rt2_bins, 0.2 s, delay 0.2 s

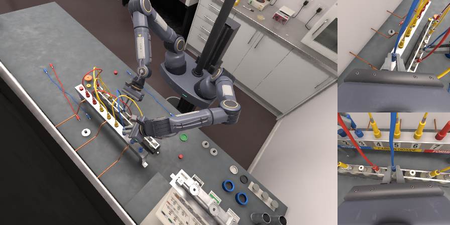R 580 -76 130, 70 13 -71, 17 -99 -1, 11. L 684 53 188, 30 -64 -70, -90 -44 1, 11. Base. Camera 903 345 956, -49 -24 -84, -67 72 18

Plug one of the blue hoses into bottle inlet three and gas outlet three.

0 128 127 120 128 130 127 254 127 129 119 130 129 128 254 128 128 128
